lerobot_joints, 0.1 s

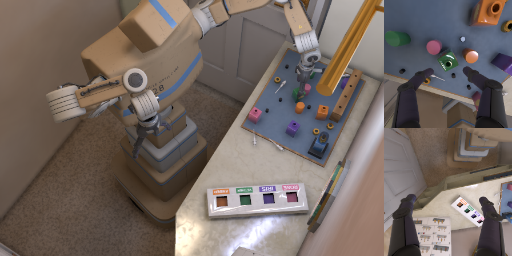R joints 158 28 -111 111 -84 59 75, 283 -226 1210, 0 0 -100, 0 100 0, 126, tips 0 -74 146, 0 74 147. L joints -51 134 26 92 -54 24 -100, 400 454 941, 0 0 -100, 65 -76 0, 60, tips 0 39 146, 0 -38 147. Torso joints 507. Base. Camera 888 -582 2571, -36 31 -88, 69 72 -2
{"right_j1.pos": 158.5, "right_j2.pos": 27.8, "right_j3.pos": -111.5, "right_j4.pos": 111.4, "right_j5.pos": -83.7, "right_j6.pos": 58.6, "right_j7.pos": 75.1, "right_grip.pos": 100, "right_thumb_x.pos": 0.0, "right_thumb_y.pos": -74.4, "right_thumb_z.pos": 146.1, "right_index_x.pos": 0.0, "right_index_y.pos": 73.7, "right_index_z.pos": 146.7, "left_j1.pos": -50.9, "left_j2.pos": 134.4, "left_j3.pos": 26.3, "left_j4.pos": 92.3, "left_j5.pos": -54.4, "left_j6.pos": 24.3, "left_j7.pos": -99.8, "left_grip.pos": 48, "left_thumb_x.pos": 0.0, "left_thumb_y.pos": 38.8, "left_thumb_z.pos": 146.2, "left_index_x.pos": 0.0, "left_index_y.pos": -37.7, "left_index_z.pos": 146.8, "t1.pos": 507.3, "forward.pos": 0.0, "left.pos": 0.0, "turn_left.pos": 0.0}

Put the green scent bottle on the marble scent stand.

{"right_j1.pos": 158.4, "right_j2.pos": 27.8, "right_j3.pos": -111.5, "right_j4.pos": 111.5, "right_j5.pos": -83.7, "right_j6.pos": 58.6, "right_j7.pos": 75.2, "right_grip.pos": 100, "right_thumb_x.pos": 0.0, "right_thumb_y.pos": -74.4, "right_thumb_z.pos": 146.1, "right_index_x.pos": 0.0, "right_index_y.pos": 73.6, "right_index_z.pos": 146.8, "left_j1.pos": -52.7, "left_j2.pos": 133.5, "left_j3.pos": 29.4, "left_j4.pos": 90.2, "left_j5.pos": -57.1, "left_j6.pos": 23.7, "left_j7.pos": -82.9, "left_grip.pos": 47, "left_thumb_x.pos": 0.0, "left_thumb_y.pos": 38.2, "left_thumb_z.pos": 145.6, "left_index_x.pos": 0.0, "left_index_y.pos": -38.0, "left_index_z.pos": 146.8, "t1.pos": 507.7, "forward.pos": 0.2, "left.pos": 0.0, "turn_left.pos": 0.0}
